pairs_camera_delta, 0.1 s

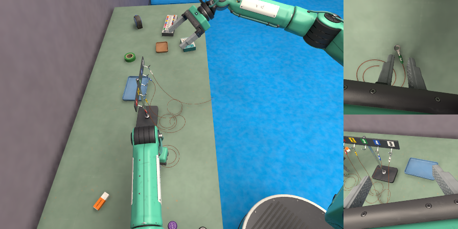R 21 -302 880, -77 58 26, -35 -74 58, 110. L -64 195 851, 7 60 80, -98 -10 16, 24. Camera 816, -7 -60 -80

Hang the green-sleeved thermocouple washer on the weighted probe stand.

R: position x=+0 y=+0 z=+0 | L: position x=+0 y=+4 z=+3
